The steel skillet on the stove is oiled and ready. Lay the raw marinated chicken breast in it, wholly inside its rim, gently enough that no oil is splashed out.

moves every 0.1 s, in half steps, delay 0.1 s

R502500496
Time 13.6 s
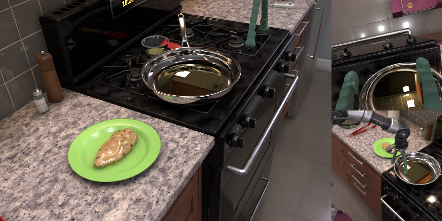C536 R556603471501600500447500415096e595498399

R492500494500504500500
R479502487500512500500
R453506475500522500500
R426512463500534502500
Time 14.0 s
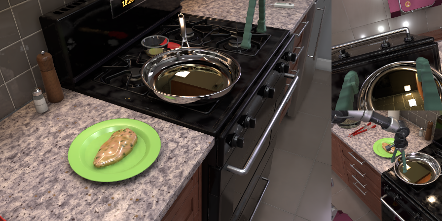C536 R553603470501600499442500419096e593498399

R405516452500544502500
R391518445500550500500
R385520443500552500500
R385520443500554500500
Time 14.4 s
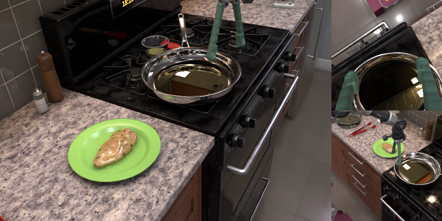C536 R527608458501600499415500447096e577499395

R385518443502554502500
R385518443502554502500
R385520441500554502500
R387522443500554502500
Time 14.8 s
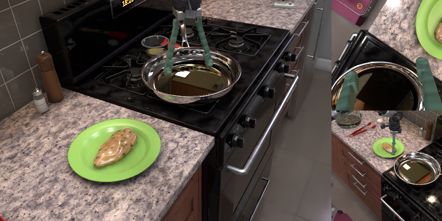C536 R504612447501600500402501481096e564502391

R389526443500554502500
R387528441500554502500
R387534443500554500500
R391542445502554500500
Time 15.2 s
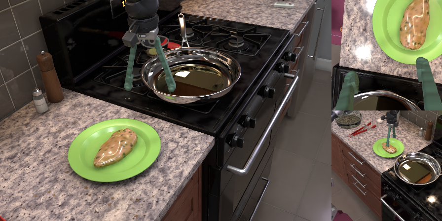C536 R476619434501600499403501526096e541515383

R405552450502546502500
R426558457500534502500
R454554473500522502500
R479542487
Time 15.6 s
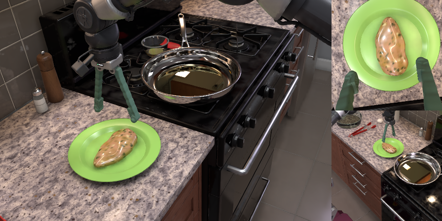C536 R459630426502600499413502550096e530527380

R496524494
hold
hold
hold
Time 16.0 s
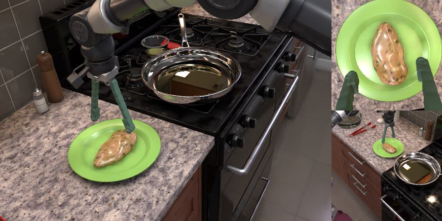C536 R457635425501600500414501552096e527532379

hold
R506498498
hold
R506496496
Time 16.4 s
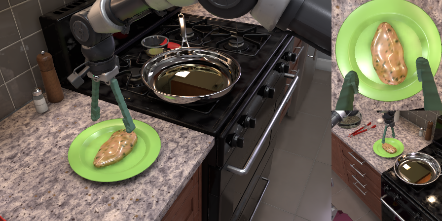C536 R457635425501600500414501552096e527531379

R506496496
hold
hold
R506514498
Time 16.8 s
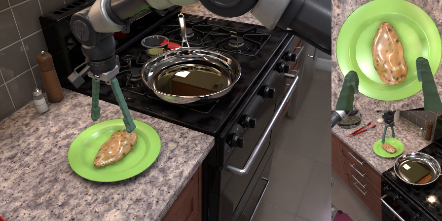C536 R457634425501600500414501551096e527531379

R506530500
R506550502500498500500
R506562502
R508564500502498502500
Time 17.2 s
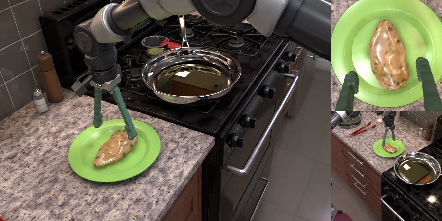C536 R458645426501600499414501551096e525537381

R506554500e482580527
R504538498e484576525
R506528500500500500500e483574517
R504516496
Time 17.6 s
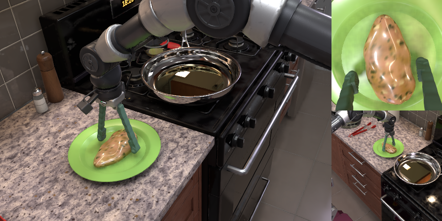C536 R458654426501600500414500550096e524541383

R504506496
hold
hold
R504498496500500500460
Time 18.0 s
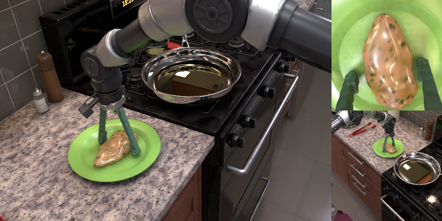C536 R458656426501600500413501550096e524543383

R504498496500500500460
R504498496500500502460
R504498498500500502464
hold
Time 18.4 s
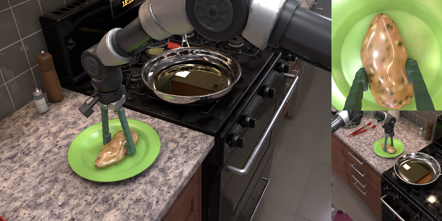C536 R458655426500600500413500550058e524542383

hold
R502504498
hold
R502504498500500500496
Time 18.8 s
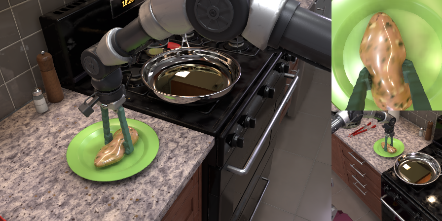C536 R458655426500600500413501550050e524542384

hold
hold
R504492498
R504476498
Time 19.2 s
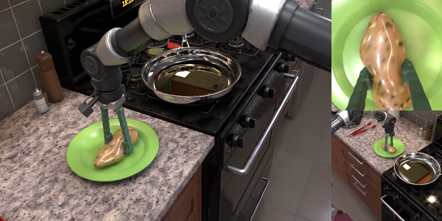C536 R458655426501600499413501550048e524542383

R504450498
R506430496
R508418500
R512420507
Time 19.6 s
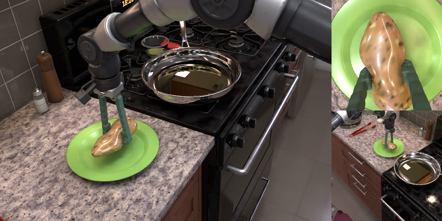C536 R458644426500600500413501550048e526537382

R515424513
R519436515
R519452515
R515472513
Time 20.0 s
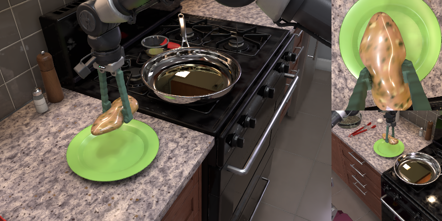C536 R461630429500600500413501550048e530528382

R510488507
hold
hold
hold
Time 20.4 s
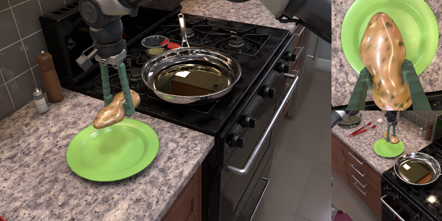C536 R462628431501600499413501550048e531527383

hold
R515498509
R527496524
R543496543
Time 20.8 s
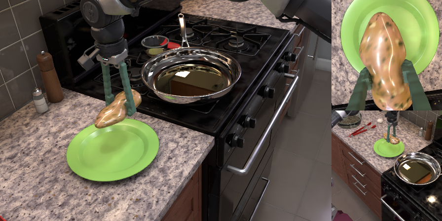C536 R464628433501600499413501550048e532527384

R556496560
R568496574
R573496579
R575498581502500500500
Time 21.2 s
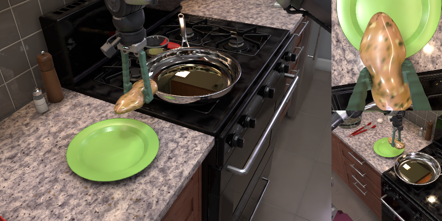C536 R475627447501600499413501550048e537526390

R575498581
R575496581
R579496583
R577500579
